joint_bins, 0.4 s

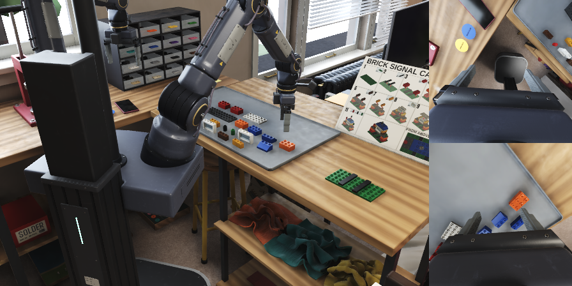R joints 14 32 -23 96 -7 43 48, 426 -443 83, 0 -1 -100, -97 -25 1, 89. L joints -20 17 -9 98 -18 71 19, 434 186 269, 0 0 -100, 0 -100 0, 110. Torso joints 529. Base. Camera -863 -585 700, 84 27 -48, 29 -96 -3

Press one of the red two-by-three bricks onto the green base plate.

104 151 144 106 118 139 118 206 128 128 128 128 128 128 128 255 128 128 128 128
